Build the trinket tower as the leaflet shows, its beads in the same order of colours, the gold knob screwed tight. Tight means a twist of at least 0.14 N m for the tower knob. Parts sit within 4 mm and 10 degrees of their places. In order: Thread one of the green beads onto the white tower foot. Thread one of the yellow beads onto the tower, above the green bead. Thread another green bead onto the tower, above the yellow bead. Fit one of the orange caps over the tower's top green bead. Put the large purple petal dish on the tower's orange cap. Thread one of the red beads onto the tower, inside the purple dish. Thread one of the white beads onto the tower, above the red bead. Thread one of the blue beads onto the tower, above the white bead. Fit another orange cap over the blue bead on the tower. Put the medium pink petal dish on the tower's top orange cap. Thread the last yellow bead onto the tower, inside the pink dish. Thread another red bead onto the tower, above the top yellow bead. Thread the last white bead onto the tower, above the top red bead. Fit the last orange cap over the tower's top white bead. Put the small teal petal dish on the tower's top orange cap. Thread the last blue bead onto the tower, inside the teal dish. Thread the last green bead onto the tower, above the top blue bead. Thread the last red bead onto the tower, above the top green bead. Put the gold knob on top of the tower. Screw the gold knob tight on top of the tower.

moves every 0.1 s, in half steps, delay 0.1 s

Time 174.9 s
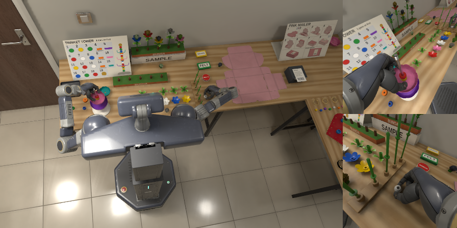C566 R594918471462591482456499590009t516530624i515562625m507545564r490543557l478541552e570862412 L408874436540591486468500405029t515484624i515423625m507456574r490460566l479461559e383861349

Re485490528
Re485488528
Re486486526
Re486484526
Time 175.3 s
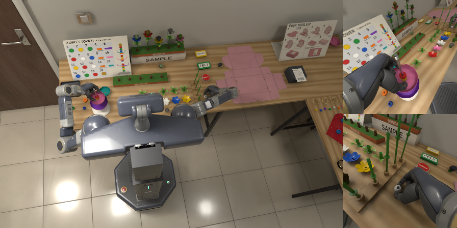C566 R594918471462591482456499590009t516530624i515562625m507545565r490543557l478541552e566860417 L408874436540591486468500405029t515484624i515423625m507456574r490460566l479461559e383861349

Re489482526
Re489480526
Re492480527
R500492497e489482524 L497492500
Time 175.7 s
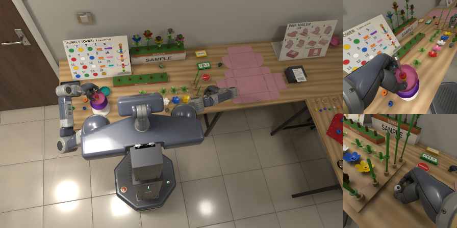C566 R594918471462591482456499590009t516530624i515562625m507545565r490543557l478541552e564856423 L408874436540591486468500405029t515484624i515423625m507456574r490460566l479461559e383861349

R500468494e485488519 L489472502
R505446482t500505499i500495499 L476456506
R512446454499498499500t500504499m500499502r500499501l501500501 L456450511
R520460427500496500500r500499502l501500502 L446456515
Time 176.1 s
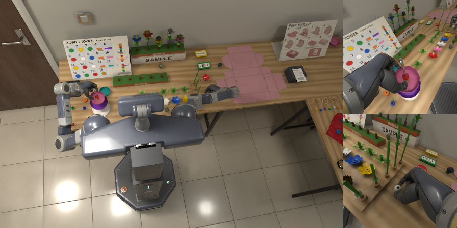C566 R595911468462591482456500590009t516530624i515563625m507545565r490543557l478541552e561855425 L404867437540591486468500405029t515484624i515423625m507456574r490460566l479461559e377856352

R525480409i501494499m500500502r500499502 L447472516
R527494408499496501500t501505499 L457488512
R522498423t501506499i501493498e509500495 L478496506
R515496440500498500500t501507499i501492498e504464531 L494500500
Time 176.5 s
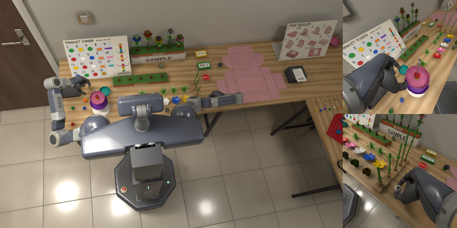C566 R601907448463591480454500589009t516529624i515562626m507544567r490541559l479541554e562858422 L393862440540591486468500405029t515484624i515423625m507456574r490460566l479461559e374851356

R511496447500498500500t500508498m500500499r500501499l500500499e508444547
R502492443500496500500m500500498r500501498e509438546
R489482432e509428549
R475474425497494500500e505422547
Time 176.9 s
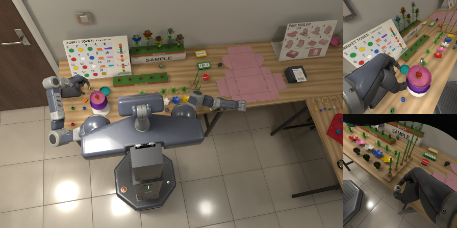C566 R602906437463591481453499588009t516530624i515562626m507544565r490542558l478541553e564845432 L393862440540591486468500405029t515484624i515423625m507456574r490460566l479461559e374851355

R452464430497492500500e491422546
R430454442e475426544
R414448457499494501500e460428542
R409446466499494501500e452424539
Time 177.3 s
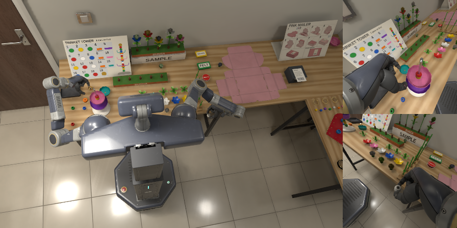C566 R590898423464591479450500587009t516530624i515562626m507544565r490542558l478541553e559829441 L393862440540591486468500405029t515484624i515423625m507456574r490460566l479461559e374851355

R408448473499494501500e452416533
R407448479e452404528
R407448493499494501500e449388522
R407452511e442380510
